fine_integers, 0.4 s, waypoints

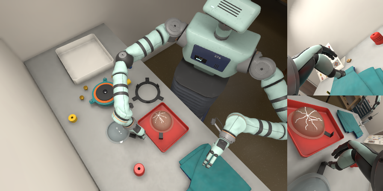R 596 -138 64, 1 -16 -99, 0 99 -16, 20, tips 12 23 104, 17 56 105, 4 56 105. L 564 199 168, 55 -5 -83, -83 7 -55, 50, tips 13 -8 104, 18 -70 106, 3 -71 105. Base. Camera 820 26 979, -41 -24 -88, -52 85 1
59643,-13833,6444,-57,31210,-2463,1987,1231,2318,10420,1740,5580,10541,352,5551,10528,56370,19930,16810,-18122,19830,-5961,5029,1287,-762,10435,1785,-7036,10554,342,-7067,10482,0,0,0

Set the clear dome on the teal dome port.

60133,-14831,5765,-3697,30822,-2926,1993,1220,2301,10421,1739,5585,10539,353,5557,10525,56379,19958,16791,-18130,19835,-5965,5042,1257,-701,10496,1785,-7009,10549,340,-7073,10478,10,-4,1
